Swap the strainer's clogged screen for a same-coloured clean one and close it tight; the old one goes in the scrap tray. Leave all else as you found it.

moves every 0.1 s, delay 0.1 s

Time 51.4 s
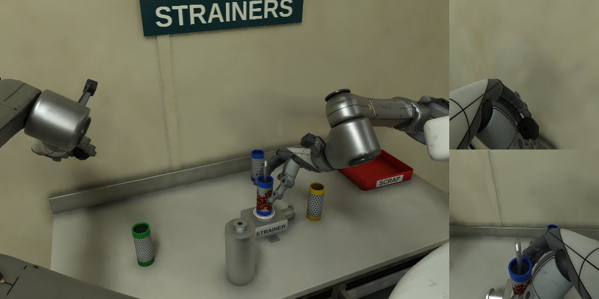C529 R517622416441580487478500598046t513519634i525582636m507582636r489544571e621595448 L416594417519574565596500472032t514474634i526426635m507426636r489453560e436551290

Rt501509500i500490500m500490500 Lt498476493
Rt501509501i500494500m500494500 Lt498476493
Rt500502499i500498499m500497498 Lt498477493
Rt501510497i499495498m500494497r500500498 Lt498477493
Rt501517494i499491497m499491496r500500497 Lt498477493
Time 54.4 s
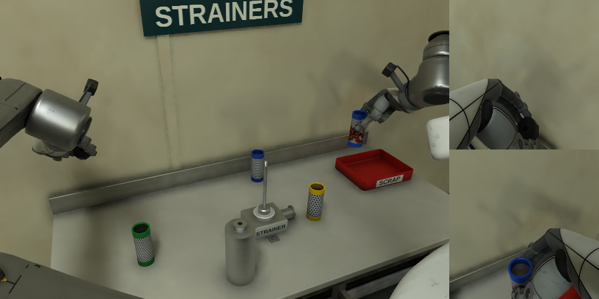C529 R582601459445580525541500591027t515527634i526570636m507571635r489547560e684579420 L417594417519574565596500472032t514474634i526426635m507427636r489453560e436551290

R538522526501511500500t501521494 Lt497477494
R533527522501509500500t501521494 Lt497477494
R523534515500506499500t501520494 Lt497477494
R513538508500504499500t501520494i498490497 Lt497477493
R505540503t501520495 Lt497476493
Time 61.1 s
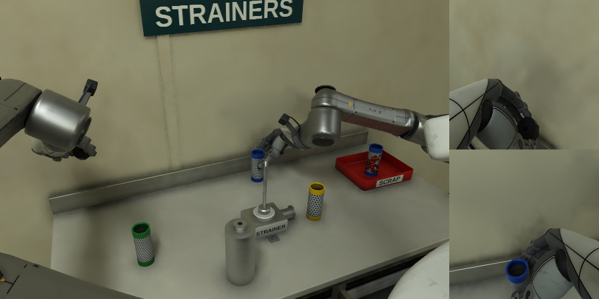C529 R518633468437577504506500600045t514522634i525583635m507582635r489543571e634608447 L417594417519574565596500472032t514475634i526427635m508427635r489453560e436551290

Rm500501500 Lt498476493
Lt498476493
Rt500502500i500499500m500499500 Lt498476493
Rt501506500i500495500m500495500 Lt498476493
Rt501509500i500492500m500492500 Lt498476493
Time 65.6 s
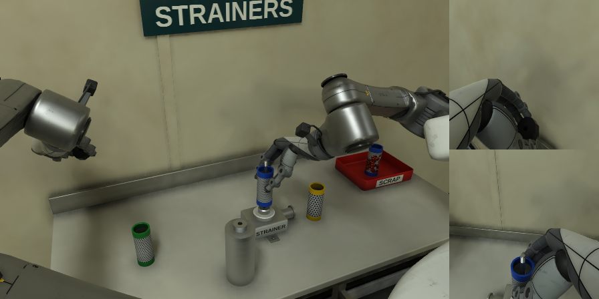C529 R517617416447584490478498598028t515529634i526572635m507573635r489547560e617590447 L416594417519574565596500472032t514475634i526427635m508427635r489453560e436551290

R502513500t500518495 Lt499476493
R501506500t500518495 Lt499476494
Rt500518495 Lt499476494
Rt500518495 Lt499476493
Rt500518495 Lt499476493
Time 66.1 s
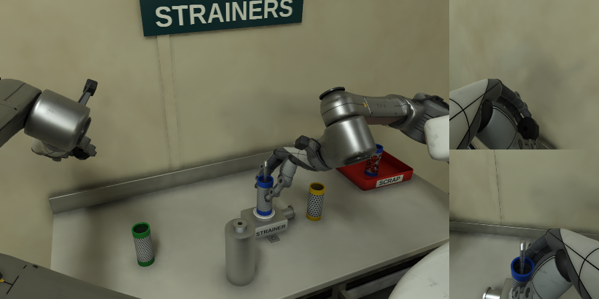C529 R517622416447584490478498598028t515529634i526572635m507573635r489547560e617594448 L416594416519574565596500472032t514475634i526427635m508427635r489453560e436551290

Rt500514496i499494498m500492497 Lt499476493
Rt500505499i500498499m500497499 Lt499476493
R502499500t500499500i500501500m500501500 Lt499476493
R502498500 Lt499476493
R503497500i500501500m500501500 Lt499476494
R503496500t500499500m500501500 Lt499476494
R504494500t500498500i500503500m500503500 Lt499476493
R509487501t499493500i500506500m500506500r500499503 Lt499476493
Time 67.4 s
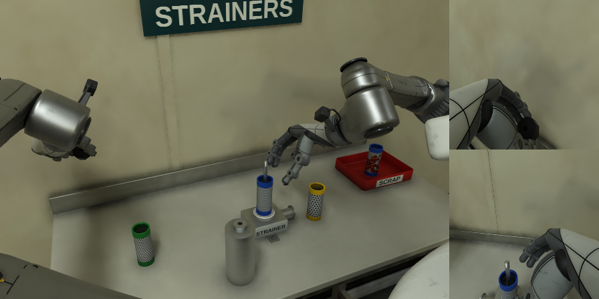C529 R525606416447584489477497597062t512512634i526590635m507590636r489543569e625585447 L417594417519574565596500472032t514475634i526427635m508427635r489453560e436551290

R491473468498491502500t499493500 Lt499476494
R487485460497488503500 Lt499476493
R485500457497488503500 Lt499476493
R485512458498488503500 Lt499476493
R487523463498489503500 Lt499476493
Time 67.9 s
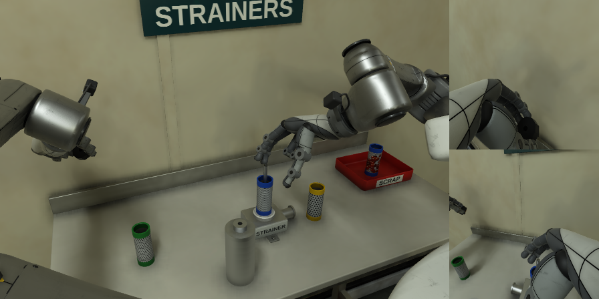C529 R518598397446581477460499592079t511503634i526599635m507598636r489543571e614579445 L416594417519574565596500472032t514475634i526427635m508427635r489453560e436551290

R490528470498491503500 Lt499476493
R493526478498493502500 Lt499476494
R496520485499496501500 Lt499476494
R499511492499498501500 Lt499476493
Lt499476493
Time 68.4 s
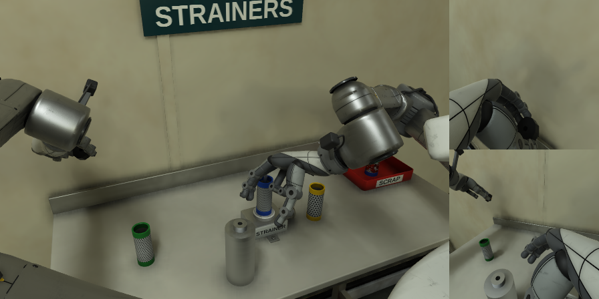C529 R512610385447579469449500586079t511503634i526599635m507598636r489543571e603587446 L416594417519574565596500472032t514475634i526427635m508427635r489453560e436551290

Lt499476493
Lt499476493
R500501499t500501500i500497500m500498500 Lt499476493
R493509495t501505500i500495500m500496500 Lt499476494
R487518491t500505500m500497499 Lt499476494
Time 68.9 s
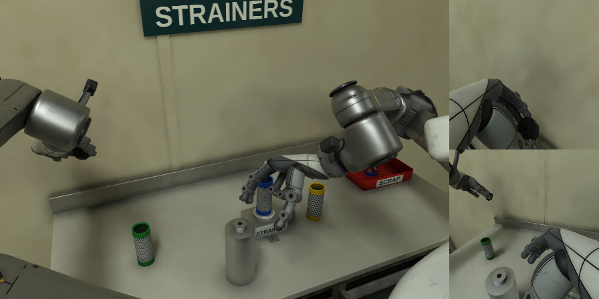C529 R512611384447579468448500586079t511503634i526598635m507598636r489543571e603589446 L417594417519574565596500472032t514475634i526427635m508427635r489453560e436551290

R484523489t500501500m500499500 Lt499476493
R484523489t499500500e478517494 Lt499476493
R486521490501500500500t500501500m500499500e480516494 Lt499476493
R489518491t500501500e484514495 Lt499476493
R495510494e491509497 Lt499476493
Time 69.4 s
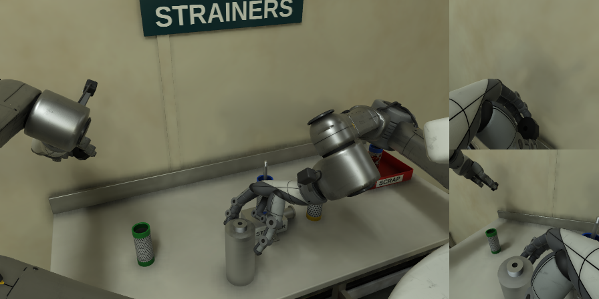C529 R503622380447579468448500585071t511507634i526594635m507595635r489543571e592595444 L416594417519574565596500472032t514475634i526427635m508427635r489453560e436552290

R500503498 Lt499476494
Lt499476494
Lt499476493
Rt500501500i500497500m500498500 Lt499476493
Rt501505500i500494500m500495500 Lt499476493
Rt501508500i500491500m500492500 Lt499476493
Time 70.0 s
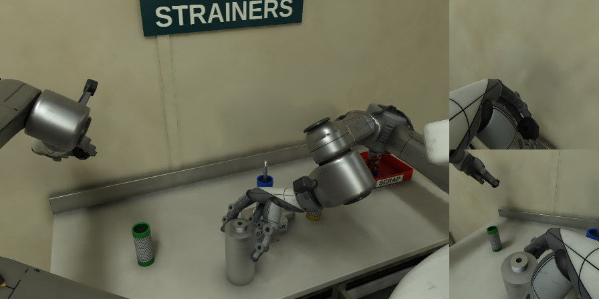C529 R502625379447579469448499585070t512508634i526593635m507594635r489543571e589597443 L417594417519574565596500472032t514475634i526427635m508427635r489453560e436552290

Rt502510500i500490500m500490500 Lt499476494
Rt502510500i500489500m500489500 Lt499476494
Rt500499500i499500500m499500500 Lt499476493
R501499499t500511499i499496500m500496499r500500499 Lt500476493
Rt502524496i499490498m500491497r500500497 Lt500476493
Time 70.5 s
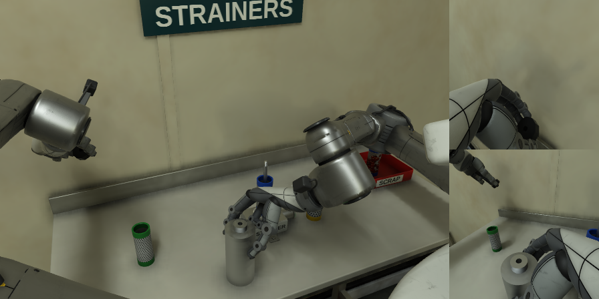C529 R502625379447579469448499585054t513514634i526583636m507585636r489543571e589597443 L416594417519574565596500472032t514475634i526427635m508427635r489453560e436552290

R501497499t502532493i499485497m500486496 Lt500476493
R501486500t502531493m499486496r500500497 Lt500476493
R501473501t503532492i498483497m499483496r500500497 Lt500476494
R503459503500501500500t502532492r500500497 Lt500476494
R505450507500502500500t502532492r500500497 Lt500476493
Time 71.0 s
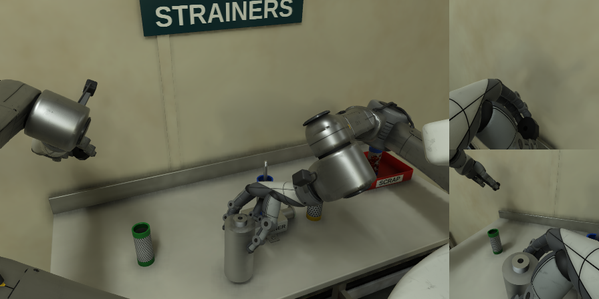C529 R501620379447579468448500585051t513517634i526583635m506584635r489544567e589594443 L416594417519574565596500472032t514475634i526427635m508427635r489453560e436552290

R507447513500504500500t502532492r500501497 Lt500476493
R509450518499506500500t502532492r500501497 Lt500476493
R510453523499508501500t502532492 Lt500476493
R511455527500509501500t502532492r500501498 Lt500476493
R512457528500509500500t502532492 Lt500476493
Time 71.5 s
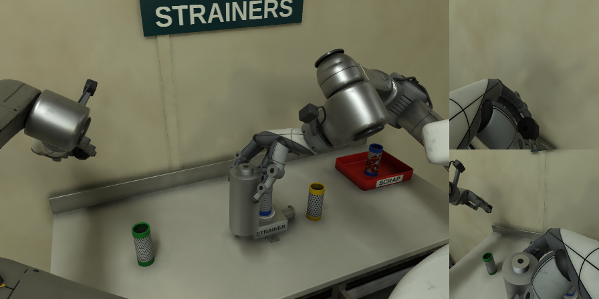C529 R505596386445579473456500590051t513517634i526583635m506584635r489544562e596578442 L416594417519574565596500472032t514475634i526427635m508427635r489453560e436552290

R513458529500509500500t502532492r500501499 Lt500476493
R513463531500509501500t502532492r500501499e520489501 Lt500476493
R514470534500509501500t502532492 Lt500476494
R514484535500507500500t502532492 Lt500476494
R514495534501506500500t501532492 Lt500476493
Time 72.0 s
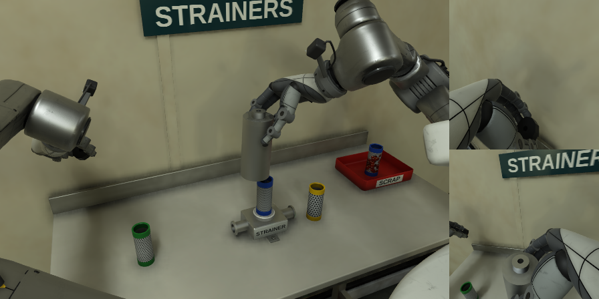C529 R511576403441579481471501596051t513517634i526583635m506584635r489546560e607570442 L416594416519574565596500472032t514475634i526427635m508427635r489453560e436552289

R513501529501505500500t501532492 Lt500476493i499510498m499511496
R510502523500504500500t501532492 Lt500476493
R506501513t501532492 Lt500476493
Rt501532492 Lt500476493i498511497
Rt501532492 Lt500476494
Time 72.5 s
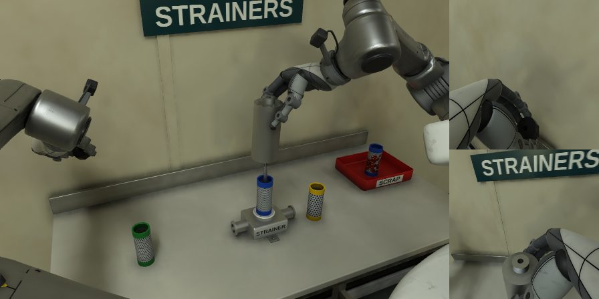C529 R517577417440579486478501598051t513517634i526583635m506584635r489546560e617572443 L417594417519574565596500472032t514474634i526426635m507426635r489453560e436552289

Rt501532492 Lt500476494
Rt501532492 Lt500476493
Rt501532492m501484495 Lt500476493
R503504499501500500500t501532492 Lt500476493
R503515498503500498500t500532492 Lt500476493
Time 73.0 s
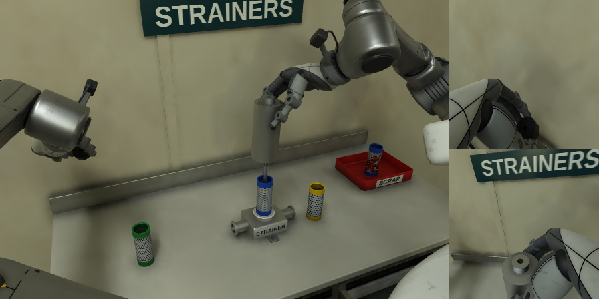C529 R517577417440579486478501598051t513517634i526583635m506584635r489546560e617572443 L416594417519574565596500472032t514474634i526426635m507426635r489453560e436552289

R502529499503500497500t500532492 Lt500476493
R502540499t500532492 Lt500476493
R502545500t500533492 Lt500476493
R502546500t500533492 Lt500476493
R502542499t500533492 Lt500476493
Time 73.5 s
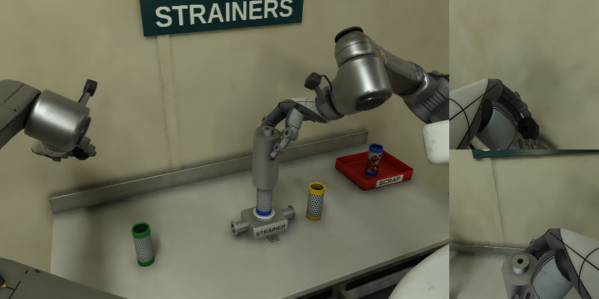C529 R517594416443581489478498598051t513517634i526583635m507584635r489546560e618580445 L416594417519574565596500472032t514474634i526426635m507426635r489453560e436552289

R502534499t500533492 Lt500476493
R502525499t500533492 Lt500476493
R502518499t500533492 Lt499476493
R502515500t500533492 Lt499476493
R502514500t500533492 Lt499476493
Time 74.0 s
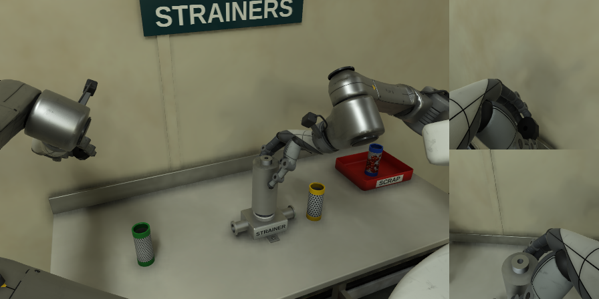C529 R517612416443581489478498598051t513517634i526583635m507584635r489546560e619590447 L416594417519574565596500472032t514474634i526426635m507426635r489453560e436552289

R502510500t500533492 Lt499476493
Rt500533492 Lt499476493
R502499499t500533492 Lt499476493
Rt500533492 Lt499476493
Rt500533492 Lt499476493
R502499500t500517497i499492499m500492498 L507498500499499500500t499476493
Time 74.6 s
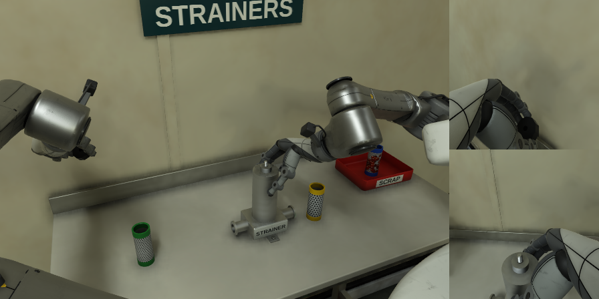C529 R517616416443581488478499598051t513517634i526583635m507584635r489546560e620593448 L416594417519574565596500472032t514474634i526426635m507426635r489453560e436552289

Rt500499500i500499500m500499500 L517496500498497500500t499476493
R503498500i500501500m500501500 L529494501496495499500t499476493
R503497500 L539493502494493498500t499476493
R503497500t500501500i500501500m500501500 L547493504492491498500t499476493e515474525
R504496500t500499500 L551492504491490498500t499476493
